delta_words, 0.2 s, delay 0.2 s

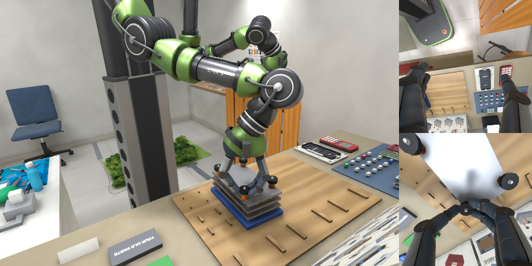R 82 324 452, 0 100 0, 100 0 -9, 16, tips 0 -18 145, 12 14 145, -12 15 146. L 272 208 889, 0 100 0, 97 0 26, 126, tips 0 75 145, 12 -74 147, -12 -74 147. Base. Camera 429, -2 37 93, 100 7 0

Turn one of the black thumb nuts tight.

R right 0 ccw 29 open 16t500491500i500510500m500509500 L right 0 B500500500
